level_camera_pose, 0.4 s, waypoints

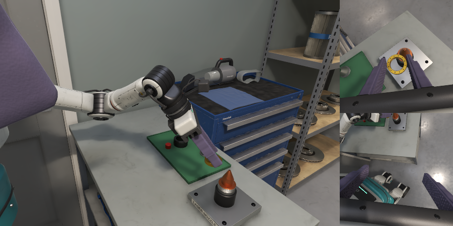R -81 -1 114, 12 91 41, 50 30 -81, 128. L 135 371 514, 60 80 1, 2 0 -100, 47. Base. Camera 533, 2 43 90, 100 -4 0
R480500279512591541550530419128 L534593378560580501502500400047 B500500500

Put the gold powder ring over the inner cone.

L534592376560580501501500400036
